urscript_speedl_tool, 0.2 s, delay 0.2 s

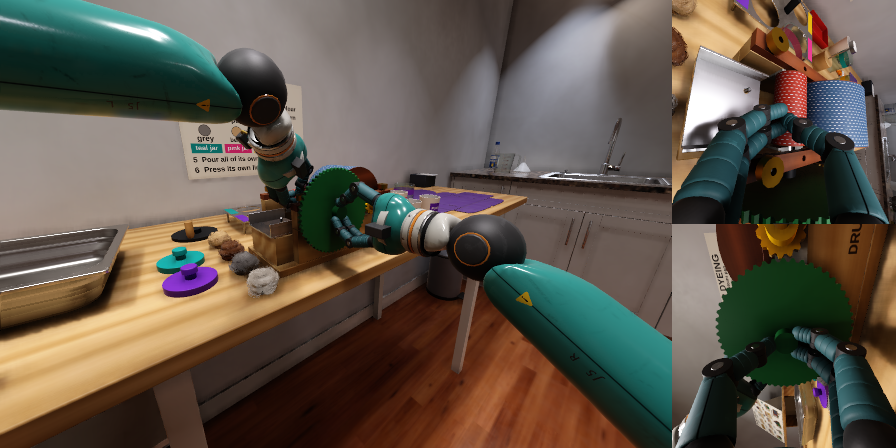R 11 108 421, -63 3 78, 2 100 -2, 15, tips 0 -16 144, 12 17 146, -12 15 145. L -76 83 469, 5 61 79, 56 -67 48, 0, tips 0 5 143, 12 -4 146, -12 -3 146. Base. Head -21 17. Camera 1083, 0 30 96, 100 0 0

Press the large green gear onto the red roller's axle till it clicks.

speedl(in_tool([-0.002, 0.000, 0.045, 0.00, 0.00, 0.00]), a=5) # right
rq_move(254) # right
set_thumb([0.000, 0.000, 0.000]) # right
set_index([0.000, 0.000, 0.000]) # right
set_middle([0.000, 0.000, 0.000]) # right
speedl(in_tool([-0.017, -0.002, -0.011, 0.00, 0.00, 0.00]), a=5) # left
rq_move(255) # left
set_thumb([0.000, 0.000, 0.000]) # left
set_index([0.000, 0.000, 0.000]) # left
set_middle([0.000, 0.000, 0.000]) # left
set_base([0.000, 0.000, 0.00])
set_head([0.00, 0.00])
